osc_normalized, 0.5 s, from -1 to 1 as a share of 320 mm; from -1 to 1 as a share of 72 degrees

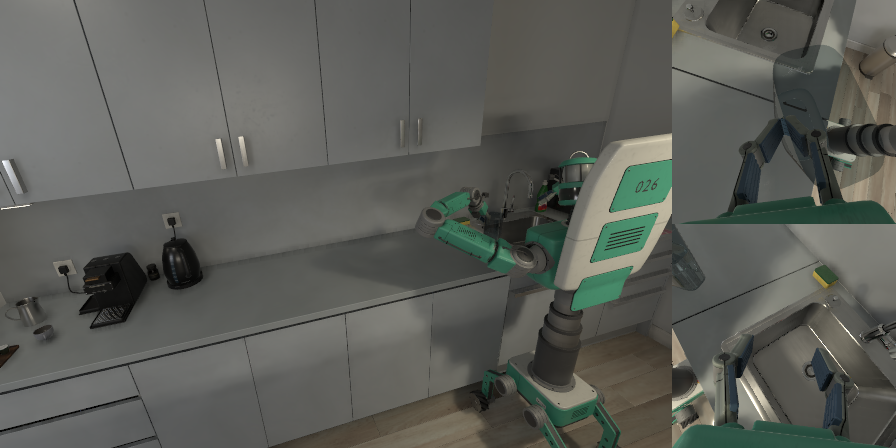R 457 -272 255, 50 50 -70, 71 -71 0, 69. L 413 112 217, 12 -61 -78, -87 -45 21, 4. Base. Camera -867 1237 876, 90 -23 -37, -28 -96 -7

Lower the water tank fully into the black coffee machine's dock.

[0.000, 0.000, 0.000, 0.000, 0.000, 0.000, -0.19, 0.001, 0.001, -0.001, 0.000, 0.000, 0.000, 1.00, -0.008, 0.453, 0.000]
